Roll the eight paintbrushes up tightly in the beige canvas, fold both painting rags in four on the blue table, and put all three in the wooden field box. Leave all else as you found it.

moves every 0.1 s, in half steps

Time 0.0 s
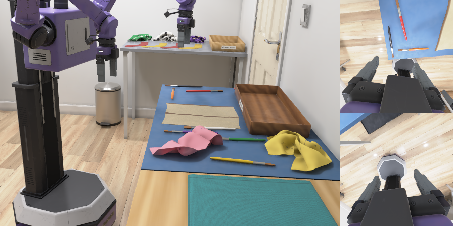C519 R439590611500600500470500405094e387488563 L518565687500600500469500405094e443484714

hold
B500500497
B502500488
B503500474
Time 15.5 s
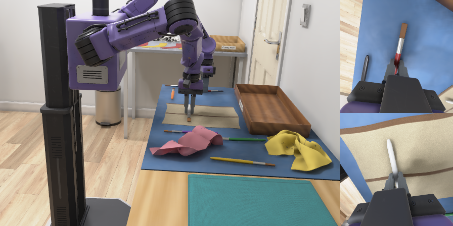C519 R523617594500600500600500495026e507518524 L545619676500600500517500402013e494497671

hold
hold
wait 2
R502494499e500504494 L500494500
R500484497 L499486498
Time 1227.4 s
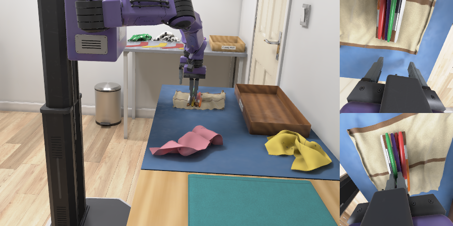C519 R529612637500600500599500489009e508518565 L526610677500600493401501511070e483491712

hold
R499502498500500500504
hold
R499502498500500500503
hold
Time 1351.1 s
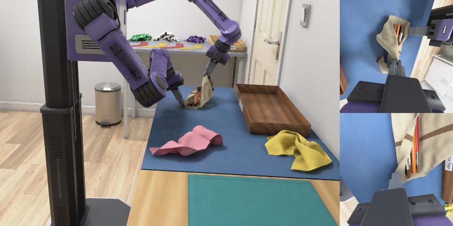C519 R517616620547588507588453490000e485577533 L541591640458591502410458510003e506494676

hold
R500500500
hold
hold
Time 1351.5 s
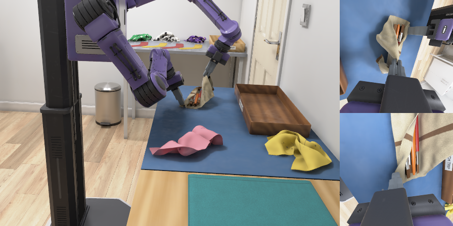C519 R517616620547588507588453490000e485577533 L541591640458591502410458510003e506494676

hold
R500498500500502503506
R498494501501502504509
R497488500502506509500
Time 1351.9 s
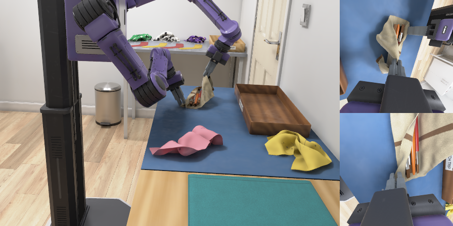C519 R517616620546589506588455489008e485577533 L541591640458591502410458510003e506494676

R496486501502510511503
R494488500502514517500
R494492500502516517504e486510520
R494496500502516517500
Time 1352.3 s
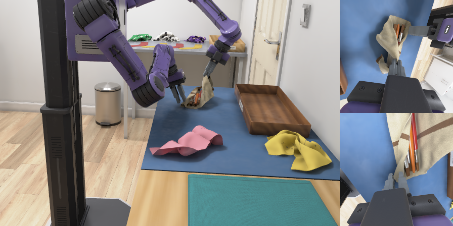C519 R516614620539592505591462482015e484578535 L541591640458591502410458510003e506494676

R496498501502516517504
R496498501502516517500
R496498501502516517504
R496498501502516517500
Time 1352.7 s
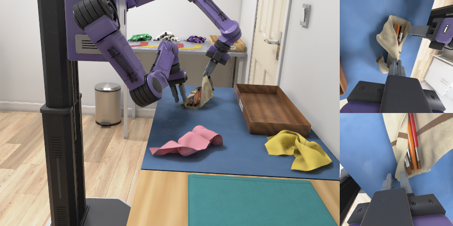C519 R515613620529596502592473472023e482579539 L541591640458591502410458510003e506494676

R496500501500516518500
R497502503502516517500e490506522
R498508501502518517500
R498518501502518514500
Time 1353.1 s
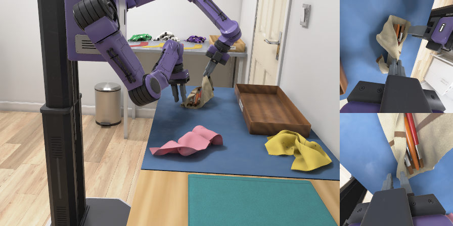C519 R515614620519598500591482463023e481580542 L541591640458591502410458510003e506494676

R498524501502516514500
R498524501501512510500
R500518500501508507500
R500510500
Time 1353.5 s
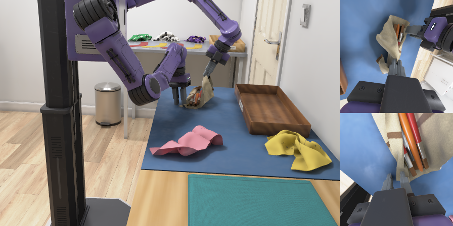C519 R515618621513599500589488457023e480580543 L541591640458591502410458510003e506494676

R500504500500502503500
R500502500
hold
hold
